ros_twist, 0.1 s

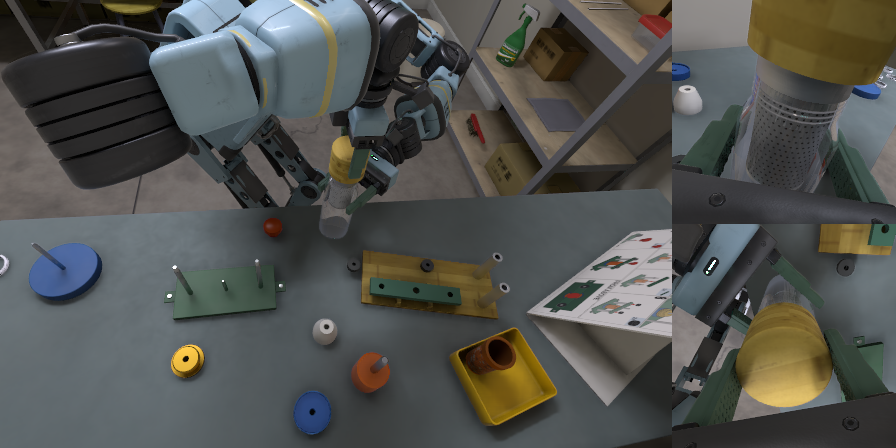R 320 -243 228, -1 -1 -100, 59 -81 1, 65. L 316 -256 126, -32 -94 -15, -95 32 0, 66. Base. Camera 426 -653 638, -14 54 -83, 90 42 13

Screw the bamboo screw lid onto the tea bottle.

right_twist: {linear: {x: -0.001, y: -0.001, z: -0.019}, angular: {x: 0.00, y: 0.00, z: 0.00}}
right_gripper: {position: 0.059}
left_twist: {linear: {x: 0.000, y: 0.000, z: 0.000}, angular: {x: 0.00, y: 0.00, z: 0.00}}
left_gripper: {position: 0.055}
cmd_vel: {linear: {x: 0.000, y: 0.000}, angular: {z: 0.00}}
